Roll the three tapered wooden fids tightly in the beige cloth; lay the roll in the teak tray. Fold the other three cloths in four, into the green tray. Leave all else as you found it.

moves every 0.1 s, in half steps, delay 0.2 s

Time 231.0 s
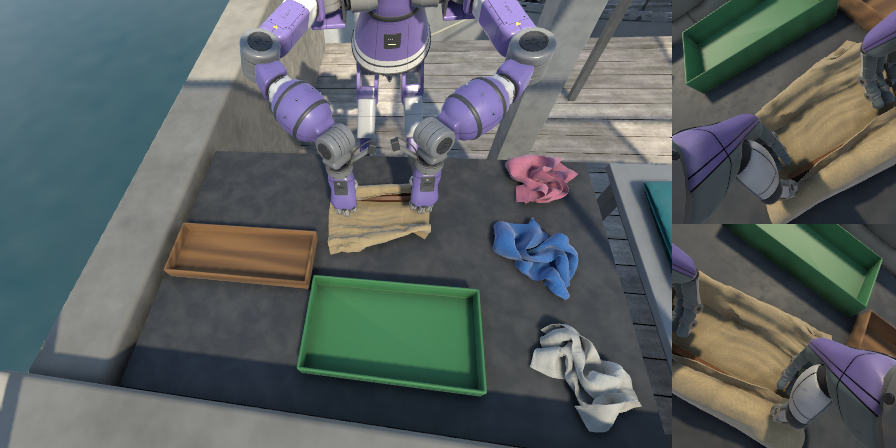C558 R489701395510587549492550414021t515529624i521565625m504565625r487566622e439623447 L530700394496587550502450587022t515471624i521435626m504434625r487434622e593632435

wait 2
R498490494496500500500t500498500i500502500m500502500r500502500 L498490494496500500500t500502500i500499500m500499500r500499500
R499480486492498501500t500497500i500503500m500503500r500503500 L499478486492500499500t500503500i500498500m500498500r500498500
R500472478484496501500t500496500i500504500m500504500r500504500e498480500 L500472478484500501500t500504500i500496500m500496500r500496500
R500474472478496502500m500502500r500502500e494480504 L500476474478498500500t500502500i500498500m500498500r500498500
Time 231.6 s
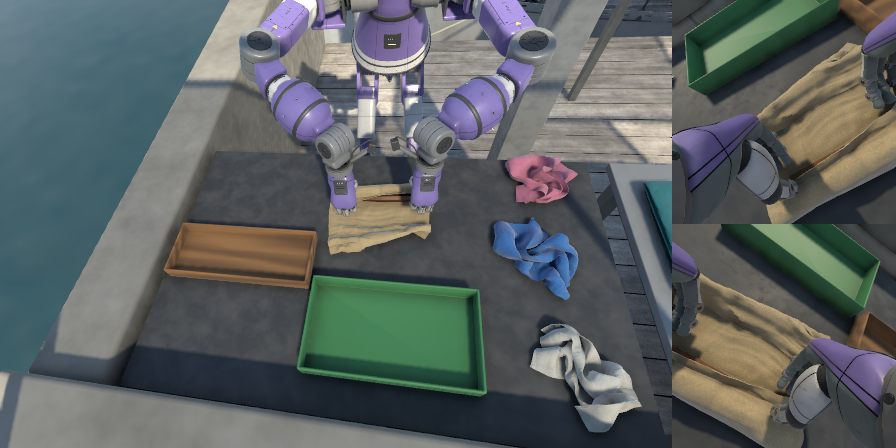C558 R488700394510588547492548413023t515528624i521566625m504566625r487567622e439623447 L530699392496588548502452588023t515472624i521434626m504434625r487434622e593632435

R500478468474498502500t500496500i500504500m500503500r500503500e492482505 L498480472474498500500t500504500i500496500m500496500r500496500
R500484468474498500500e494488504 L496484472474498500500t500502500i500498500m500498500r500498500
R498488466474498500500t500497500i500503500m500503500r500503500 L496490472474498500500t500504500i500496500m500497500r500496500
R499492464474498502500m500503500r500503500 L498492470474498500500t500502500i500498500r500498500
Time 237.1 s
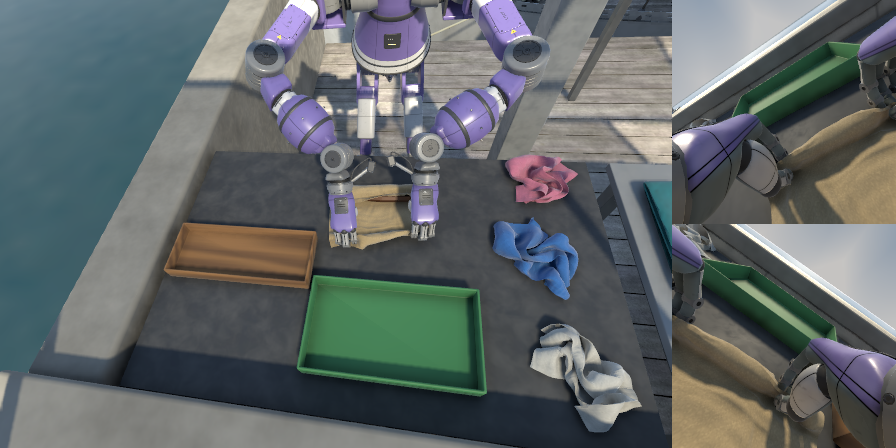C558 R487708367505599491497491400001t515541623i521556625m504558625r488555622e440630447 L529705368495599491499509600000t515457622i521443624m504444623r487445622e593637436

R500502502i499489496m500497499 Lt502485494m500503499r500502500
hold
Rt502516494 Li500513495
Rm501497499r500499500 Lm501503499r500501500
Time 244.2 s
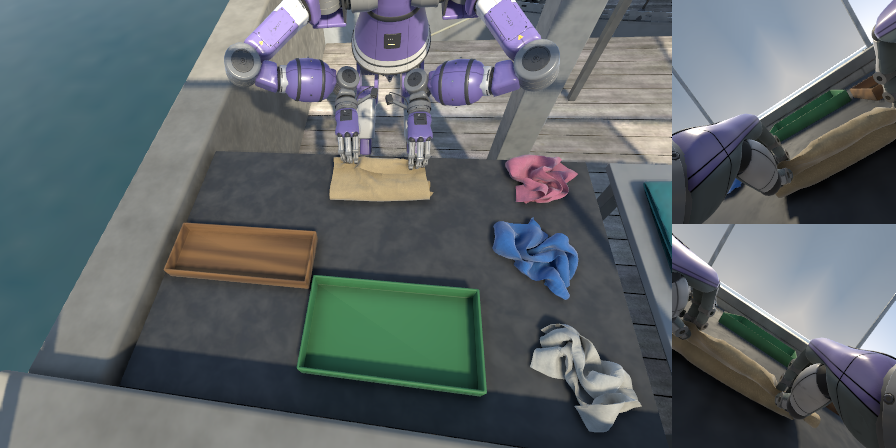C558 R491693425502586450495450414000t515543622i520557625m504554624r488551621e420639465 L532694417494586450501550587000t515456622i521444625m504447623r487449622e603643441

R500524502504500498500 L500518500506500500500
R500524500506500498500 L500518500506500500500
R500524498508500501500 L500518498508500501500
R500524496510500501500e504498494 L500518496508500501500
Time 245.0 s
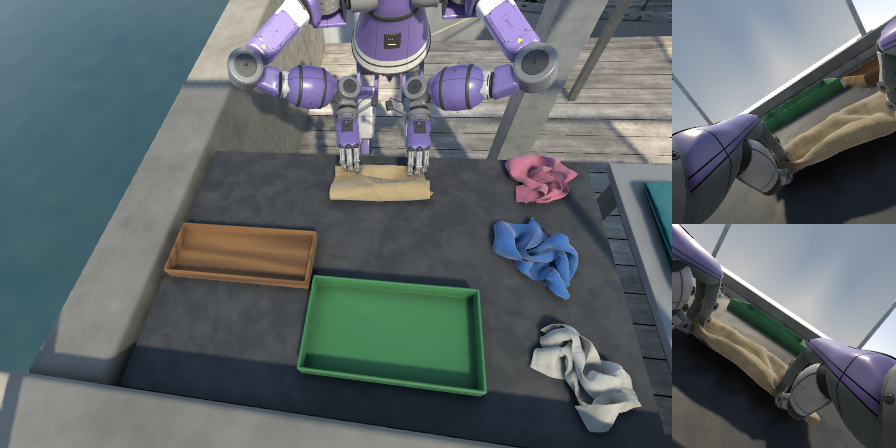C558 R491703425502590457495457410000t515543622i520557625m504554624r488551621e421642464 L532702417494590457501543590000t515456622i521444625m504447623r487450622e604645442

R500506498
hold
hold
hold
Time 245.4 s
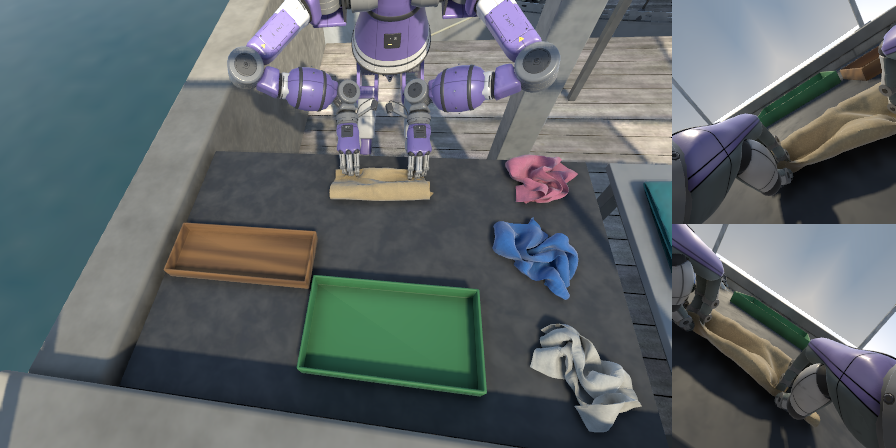C558 R491706424503593462494462408000t515543622i520557625m504554624r488551621e421642464 L532704416495593462501538593000t515456622i521444625m504447623r487450622e604645443

R500500502t502513495i500489496m500497499 Lt502488496i499512496m500502500
R500500504t502511495m500498499 L500500502t501490497i499510497
R500500506t501507498i500492498m500499500r500502501 L500500504t501494498i499508497m501500500r500498500
R500500506t500498500i500498499m500503501r500506501 L500500506t500502500i500502498m500497500r500494500
Rt500491502i500503500m500506501r500509500 L500500506t500509501i500497499m500494501r500492500
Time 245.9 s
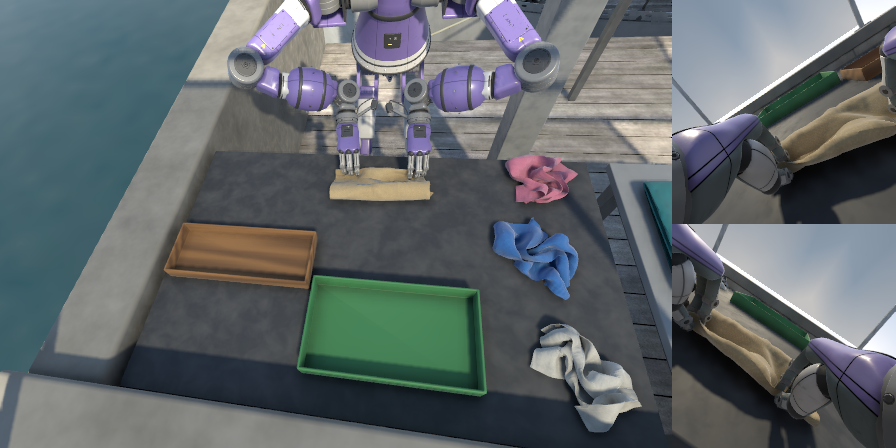C558 R491706424503592462494462408000t515543623i521557625m504554624r488551621e421642464 L532704416495592462501538593000t515456623i521444626m504447624r487450622e604645443

R500500504i500503500m500505501r500506500 Lt500508502i500498500m500496501
R502500504t500489502i500507501m500506501r500507500 L500502504t500512502i500493501m500493501r500492500
R502498504t500496500i500503500m500502500r500503500 L500500506t500505501i500496501m500497501r500496500
Rt500494500i500505500m500505500r500505500 L500500506t500506500i500494500m500494500r500494500e498496496
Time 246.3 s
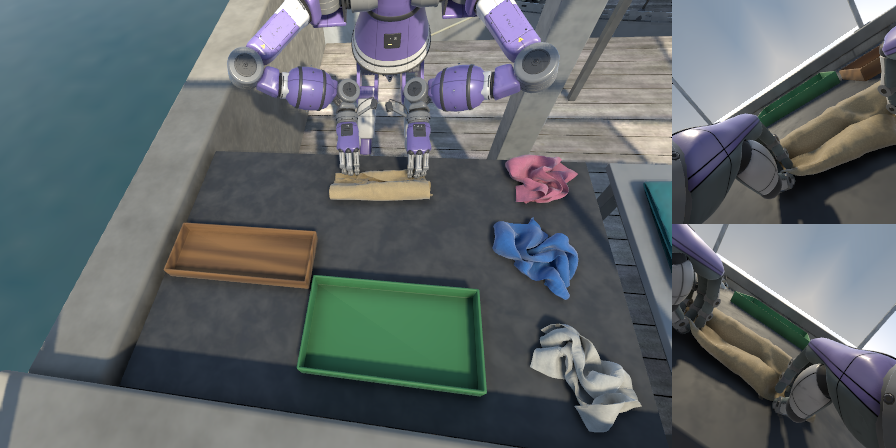C558 R491706425503592462494462408007t515537624i521558625m504559625r488559621e421642465 L532704417495592462501538593006t515463624i521442625m504442625r487442622e604645443

R500496502t500499500i500501500m500501500r500501500 L500500506t500501500i500499500m500499500r500498500
R498490500506500500500t500495500i500505500m500505500r500505500 L502492504504500500500t500505500i500496500m500495500r500495500
R498482498510500499500t500498500i500502500m500502500r500502500 L502482504508500501500t500502500i500499500m500499500r500498500
R500476498516500499500t500496500i500504500m500505500r500505500 L500474502512500501500t500504500i500496500m500496500r500496500
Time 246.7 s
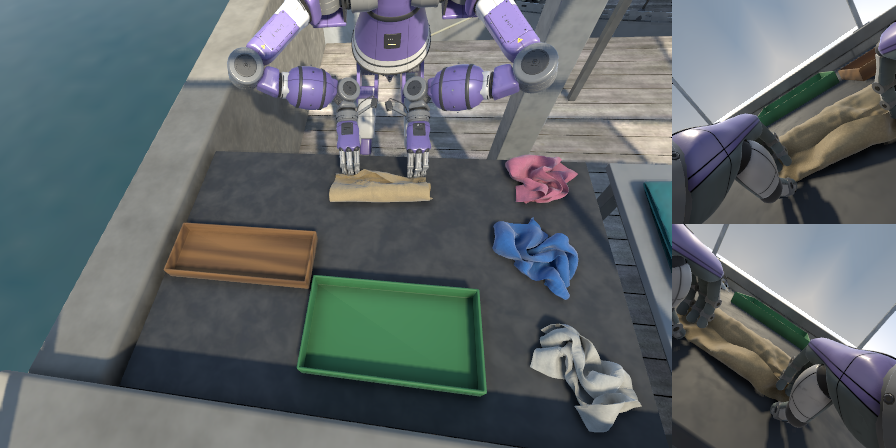C558 R491706426503593462494462408018t515530624i521563625m504563625r488564622e421642465 L532704419495592462501538593018t515470624i521436626m504436625r487436622e604645442

R500470498518500499500t500498500i500502500m500502500r500502500e496460494 L500472502514500501500t500501500i500499500m500499500r500499500
R500468496520500499500t500496500i500504500m500504500r500504500 L500468498516500499500t500503500i500496500m500496500r500497500
R502468494520500499500t500498500i500502500m500501500r500502500 L502470496516500499500i500498500m500498500r500499500
R503468492518500499500t500497500i500503500m500503500r500503500 L506472496516500499500t500503500i500497500m500497500r500497500e514466499
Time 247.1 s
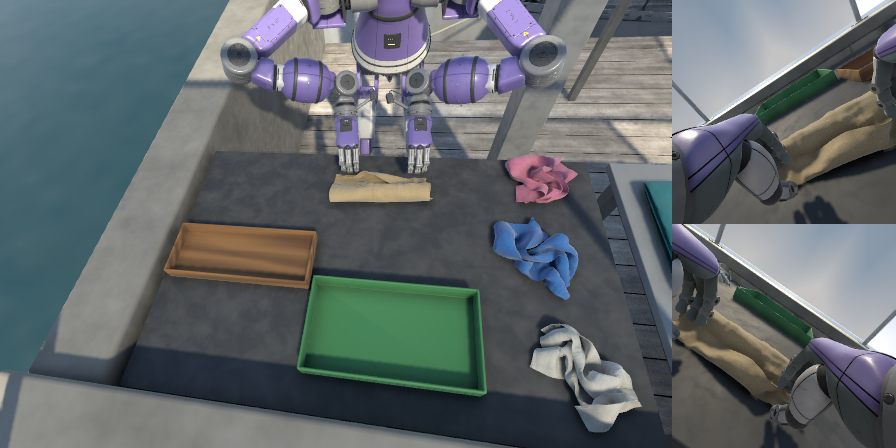C558 R491700426503596474494474404025t515527624i521567625m504567625r487568622e419636464 L532699420494596471501529596025t515473625i521434626m504433625r487433622e606641442

R503468490516500499500t500498500 L510472497516500499500m500499500e518464501
R503470486516500499500t500497500i500502500m500503500r500502500 L513472493516500501500t500502500i500498500m500498500r500498500e522464506
R503472484514500499500i500502500r500502500 L513476493516500501500e522470508
R503478488510500499500 L512482495512500501500r500499500
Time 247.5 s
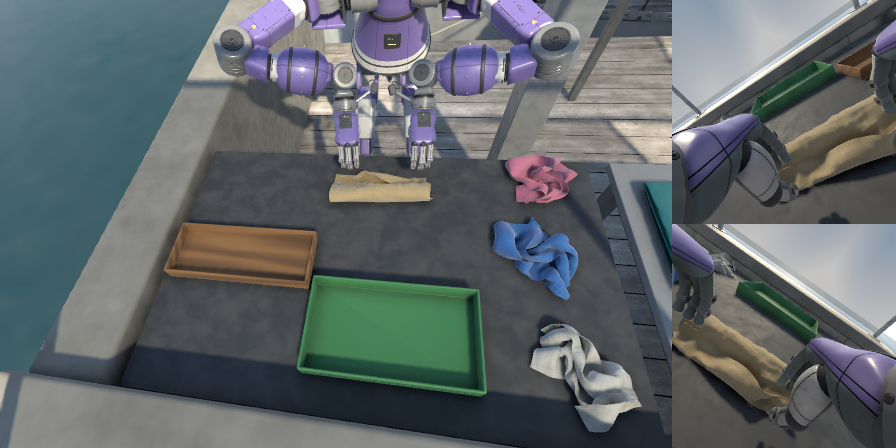C558 R491694425504599487494487401031t515524624i521570625m504570625r487571622e418628464 L533693419495598483501517599030t514476624i521430626m504430625r487430622e609634442

R503486492508500501500 L508488497508500501500
R502494496504500500500
hold
R500500500
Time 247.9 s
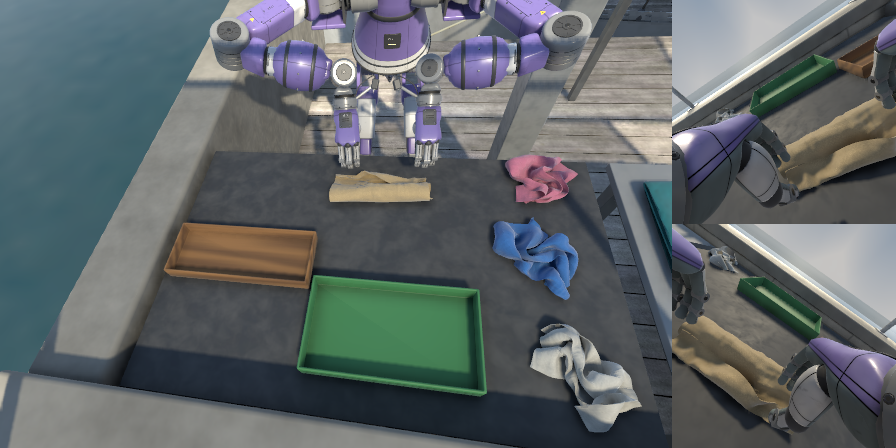C558 R492690422505600494494495400035t515522624i521572625m504572625r487573622e419623463 L535689418494599491501509600032t514477624i521429626m504429625r487429622e613629444

hold
Rt500498500i500502500m500502500r500501500 L502500500
R500500496 L508498499
R501500490502500500500t500498500m500502500r500502500 L514496497502500502500
R503500484502500502500t500497500i500503500m500503500r500503500 L523494494
R504500478502500502500i500502500m500502500 L529494492502500504500
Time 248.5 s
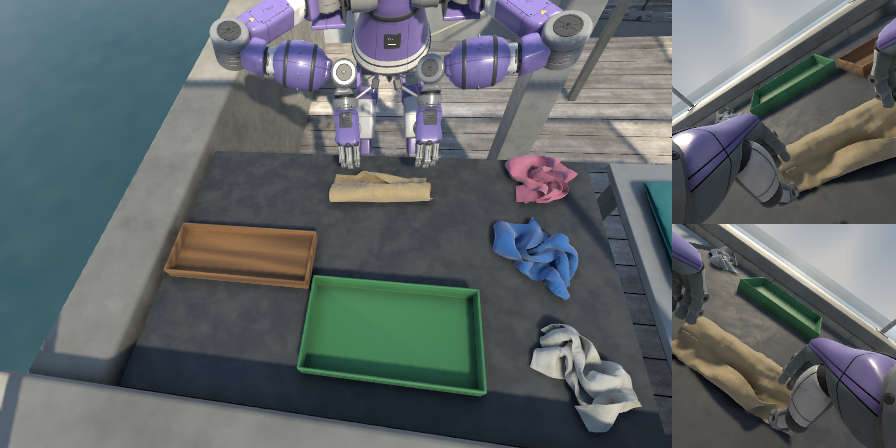C558 R492690422505600494494494400037t515521624i521573625m504573625r487573622e419623463 L536689418494599491501509600032t514477624i521429626m504429625r487429622e614629444

R504502478t500495500i500505500m500505500r500505500 L531494492502500504500
R506502478502500500500t500498500i500502500m500502500r500502500 L531494492502500504500
R506502478t500494500i500505500m500505500r500505500 L531494492502500506500
R506502478502500500500t500498500i500502500m500501500r500502500 L533494492502500506500
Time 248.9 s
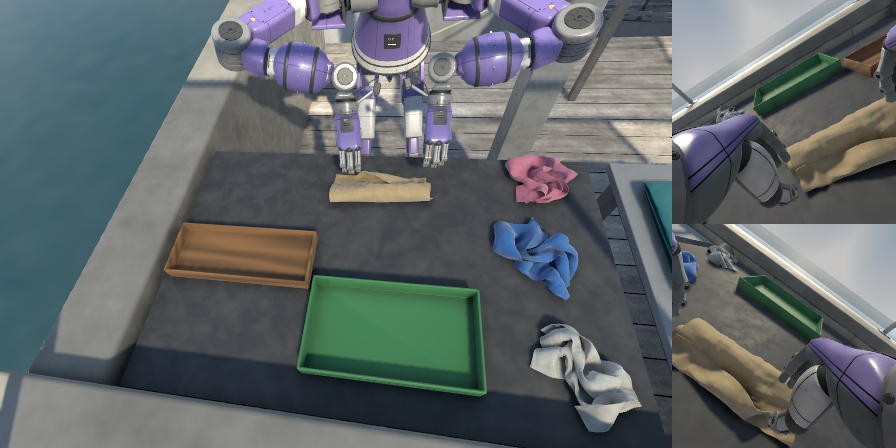C558 R492690419504600496494496400042t515519624i521576625m504576625r487576622e420623461 L541688417492599492500508600032t514477624i521429626m504429625r487429622e620628449

R506502476t500493500i500506500m500506500r500506500e513494489 L535494490502500506500
R508502476502500500500t500498500i500502500m500502500r500502500e515492487 L535494490502500506500
R508506476t500493500i500506500m500507500r500506500 L533494490504500506500
R506510476502500500500t501498500i500502500m500502500r500502500 L533496490
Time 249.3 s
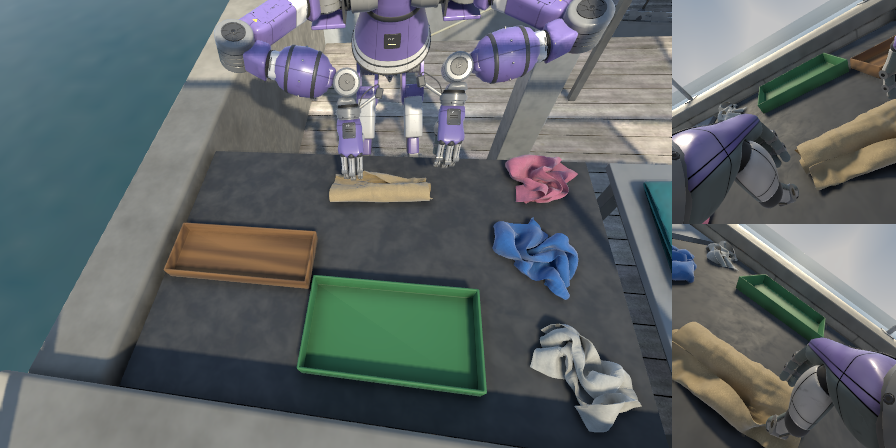C558 R494690413504600497494497400052t515513624i521580625m504580625r487581622e423622459 L548687415487599494500506600032t514477624i521429626m504429625r487429622e628627456

R506514474t501493500i500507500m500507500r500507500 L533496490502500504500
R510518475502500500500t500498500i500502500m500502500r500502500 L533496490502500506500
R512522477t500494500i500506500m500506500r500506500 L533496490501500508500
R511526483 L531498490502500506500
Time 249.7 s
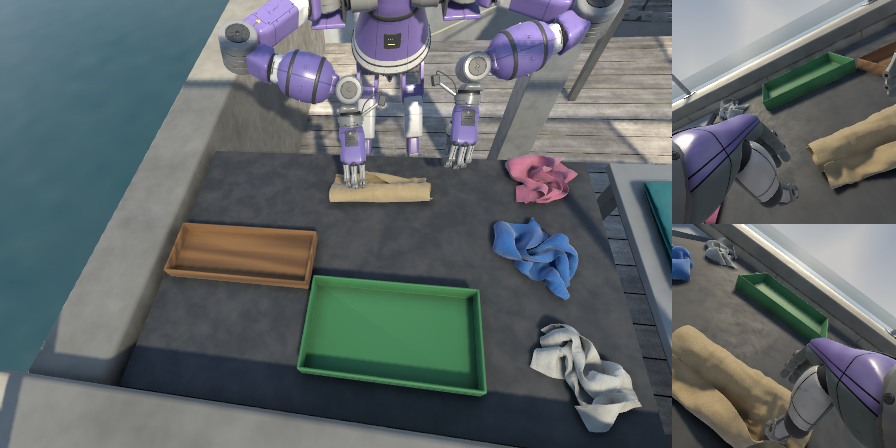C558 R495692408504600499494499400062t515508624i521585626m504586625r487586622e425623457 L555686413484599496500505600032t514477624i521429626m504429625r487429622e634626463

R509532491 L525498492500500506500e516492525
R508534497 L519500491500500506500
R510532499e515514491 L515500493500500506500
R514528499 L509500493
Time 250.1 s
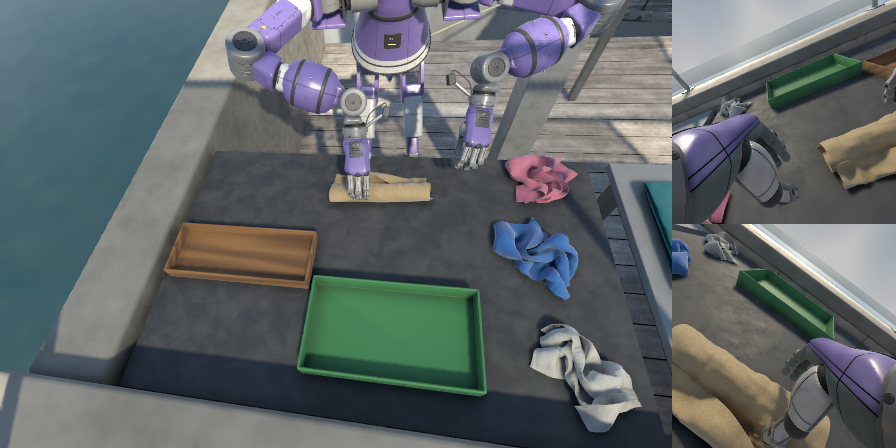C558 R497698404503600500494500400073t515503624i521591626m504591625r487592622e429626454 L561685411479598496500504600032t514477624i521429626m504429625r487429622e639625469

R522520500 L504500494
R530514500 L500502494
R534506498 L500500494
R536506499 L500500496
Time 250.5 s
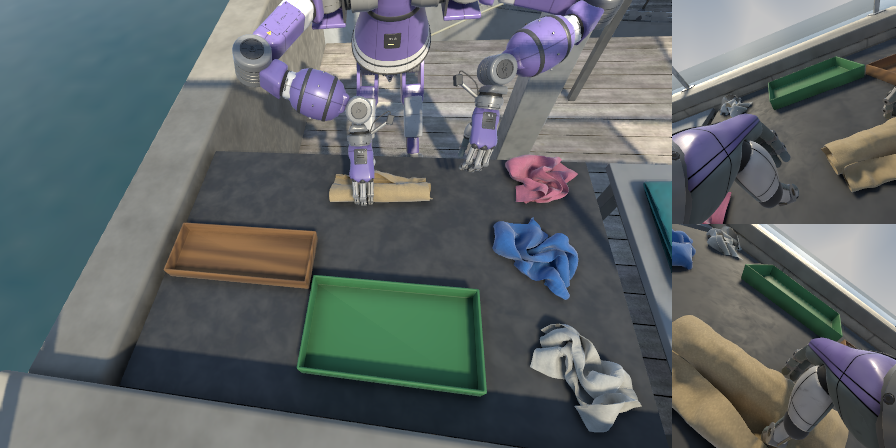C558 R500704404503600500494500400074t515503624i521591626m504591625r487592622e432629452 L563685409476597496500504600032t514477624i521429626m504429625r487429622e640624471

R534510498
R532512498e531506484
R524510498 L498500500
R516508499
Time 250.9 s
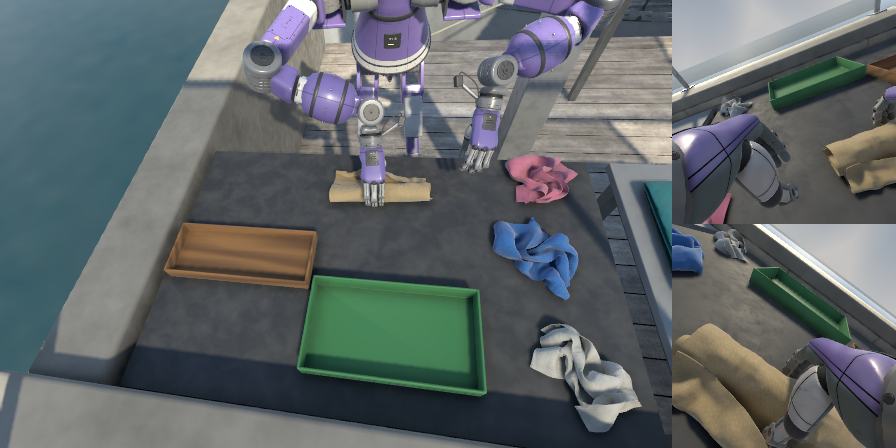C558 R508706404503600500494500400074t515503624i521591626m504591625r487592622e439632448 L563685409476597496500504600032t514477624i521429626m504429625r487429622e640624471

R506506500
R502502500 L500500500
hold
hold
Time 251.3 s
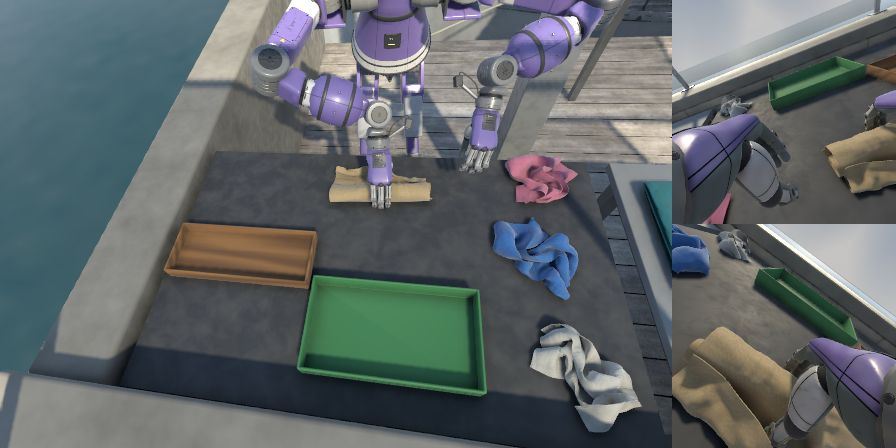C558 R512707403503600499494500400074t515503624i521591626m504591625r487592622e442633446 L563685408476597496500504600032t514477624i521429626m504429625r487429622e640625471

hold
hold
hold
hold
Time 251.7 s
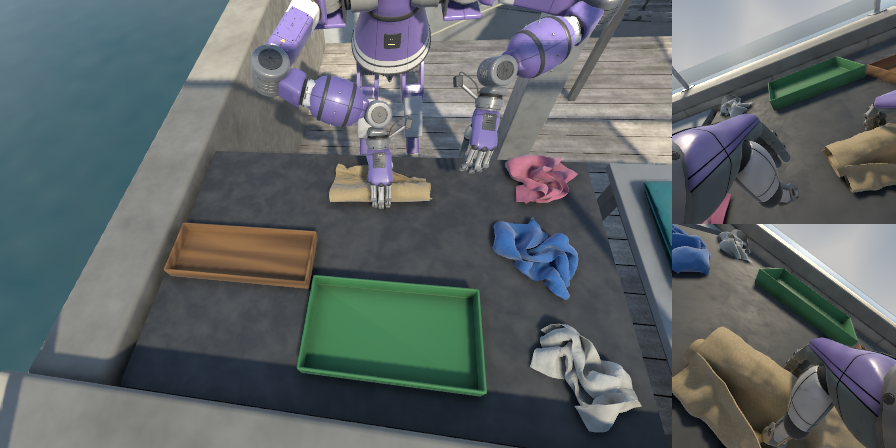C558 R512707403504600499494500400074t515503624i521591626m504591625r487592622e442633446 L563685408476597496500504600032t514477624i521429626m504429625r487429622e640625471

Rt500503500i500499500m500499500r500496500
Rt500507500i499497500m500498500r500495500
Rt500501500i499500500m500499500r500497500
Rt500504500i500497500m500498500r500496500
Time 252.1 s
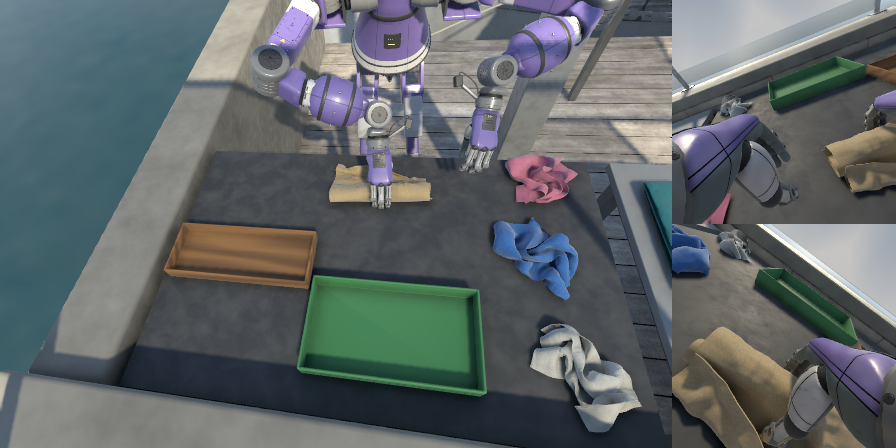C558 R512707403504600499494500400072t515504624i521591626m504591625r487590622e442633446 L563685408476597496500504600032t514477624i521429626m504429625r487429622e640625471

Rt500499500i500499500m500498500r500501500
Rt500503500m500499500r500498500
Rt500507500i500497500m500498500r500498500
Rt499500500i500501500m500499500r500498500
Rt500504500i500497500m500498500r500497500
Rt500496500i500499500r500502500
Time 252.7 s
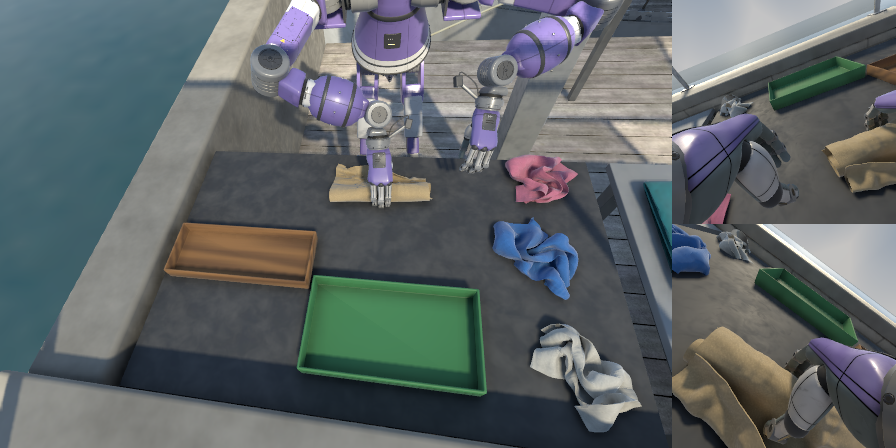C558 R512707403504600499494500400062t515511625i521587626m504588625r487585622e442633446 L563685408476597496500504600032t514477624i521429626m504429625r487429622e640625471

Rt501500500i500501500r500499500
Rt500505500i500498500m500498500r500498500
Rt500501500i500498500m500498500r500498500
Rt500501500i500499500m500499500r500497500
Rt500505500i500496500m500497500r500497500
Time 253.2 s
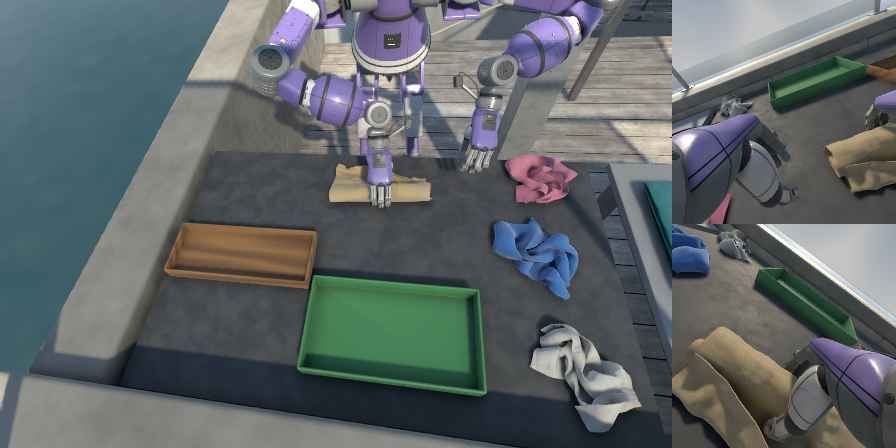C558 R512707403504600499494500400059t515512625i521586626m504586625r487584622e442633446 L563685408476597496500504600032t514477624i521429626m504429625r487429622e640625471

Rt500499500i500498500m500498500r500501500
Rt500499500i500500499m500499500r500499500
Rt500504500i500498500m500498500r500496500
R500502500t500508499i500496500m500497499
hold
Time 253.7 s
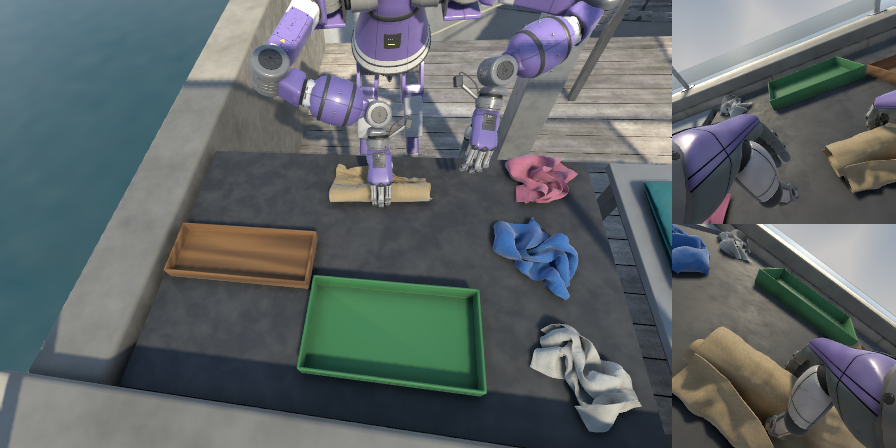C558 R512707403504600499494500400056t515512625i521583625m504584626r487583622e442633446 L563685408476597496500504600032t514477624i521429626m504429625r487429622e640625471

Rt500506499i500496500m500497500r500497500
Rt500505499i500496499m500497500r500497500
hold
Rt500506500i500496500r500497499
